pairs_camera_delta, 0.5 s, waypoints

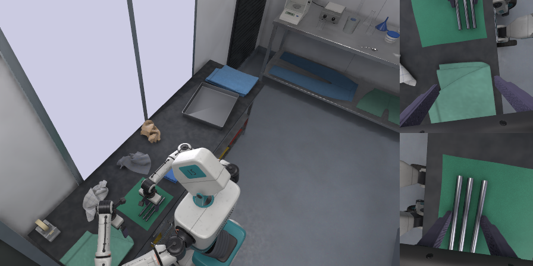R -291 446 1702, -5 63 78, -84 -45 31, 67. L -438 495 1459, -6 62 78, 84 45 -30, 128. Base. Camera 1639, 6 -62 -78

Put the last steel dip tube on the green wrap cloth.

R: position x=+0 y=+0 z=+0 grip=-4 | base forward=+0 left=+0 turn_left=+0.0
